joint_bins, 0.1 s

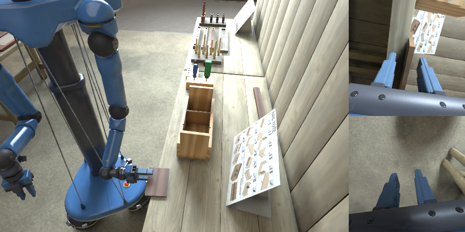R joints 7 -20 131 0 -103 -7, 324 -246 81, 12 -2 -99, 1 100 -2, 30. L joints -34 -5 60 -84 -98 35, 373 282 4, 41 91 0, 0 0 100, 40. Torso joints 677. Base. Camera 979 183 993, -67 25 -69, 35 94 -1

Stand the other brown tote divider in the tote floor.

128 128 128 128 128 128 81 128 128 128 128 128 128 0 128 128 128 128
